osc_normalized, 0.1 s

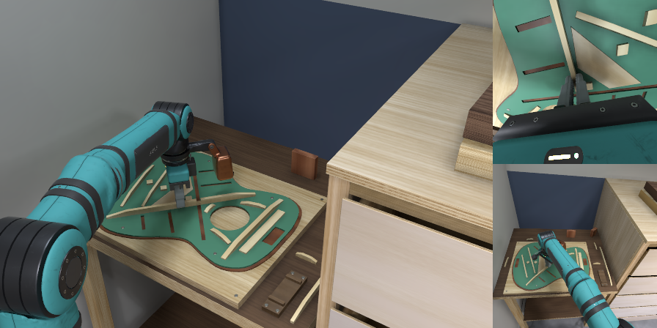R 681 16 19, -1 -1 -100, 89 45 -1, 7. Camera -284 -397 822, 80 20 -56, 23 -97 -2

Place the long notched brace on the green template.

[0.000, 0.000, 0.000, 0.000, 0.000, 0.000, 1.00]
